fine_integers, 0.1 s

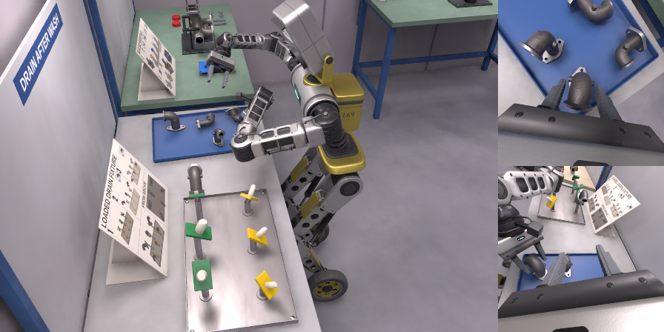R 407 -208 267, 26 84 -47, 87 0 49, 55. L 307 -142 84, 37 -34 -87, -68 -73 0, 56. Base. Camera 435 1419 1176, -7 -76 -64, -99 12 -3
40663,-20778,26745,-14547,-19462,-13797,5542,30708,-14176,8443,26632,-10536,7158,5573,0,0,0

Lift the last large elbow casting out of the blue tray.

40662,-20769,26750,-14543,-19461,-13798,5543,30902,-14386,7964,26609,-10541,7169,5573,-1,1,-2
